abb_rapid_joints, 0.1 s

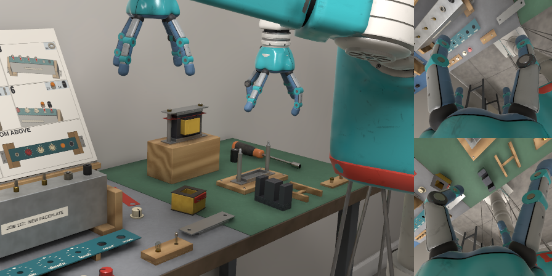R joints 115 52 -117 119 -72 54 80, 379 -170 1073, 0 0 -100, -100 8 0, 90, tips 0 -50 123, 94 0 110, 0 53 123, -95 0 110. L joints 92 54 -68 103 -77 96 -21, 436 174 1189, 0 0 -100, 0 -100 0, 126, tips 0 73 123, 73 0 123, 0 -73 123, -73 0 123. Torso joints 561. Base. Camera -156 960 1324, 51 -82 -25, -85 -53 3
T_ROB_R: MoveAbsJ [115.4,51.7,-116.8,118.9,-72.1,53.6,79.7], vmax, fine, tool0;
T_ROB_R: g_MoveTo 89.8;
T_ROB_R: Set_thumb [0.0,-50.0,123.3];
T_ROB_R: Set_index [94.5,0.0,110.1];
T_ROB_R: Set_middle [0.0,53.2,123.2];
T_ROB_R: Set_ring [-94.5,0.0,110.1];
T_ROB_L: MoveAbsJ [91.8,54.3,-67.9,102.8,-76.6,96.2,-21.1], vmax, fine, tool0;
T_ROB_L: g_MoveTo 126.1;
T_ROB_L: Set_thumb [0.0,72.7,123.1];
T_ROB_L: Set_index [72.8,0.0,123.1];
T_ROB_L: Set_middle [0.0,-72.8,123.1];
T_ROB_L: Set_ring [-72.8,0.0,123.1];
Set_torso [561.2];
Set_base [0.0,0.0,0.0];

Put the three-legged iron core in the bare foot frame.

T_ROB_R: MoveAbsJ [112.2,51.0,-116.5,118.9,-75.8,52.9,69.3], vmax, fine, tool0;
T_ROB_R: g_MoveTo 80.3;
T_ROB_R: Set_thumb [0.0,-44.0,123.3];
T_ROB_R: Set_index [95.5,0.0,108.3];
T_ROB_R: Set_middle [0.0,48.2,123.2];
T_ROB_R: Set_ring [-95.5,0.0,108.3];
T_ROB_L: MoveAbsJ [91.8,54.3,-67.9,102.7,-76.7,96.2,-21.1], vmax, fine, tool0;
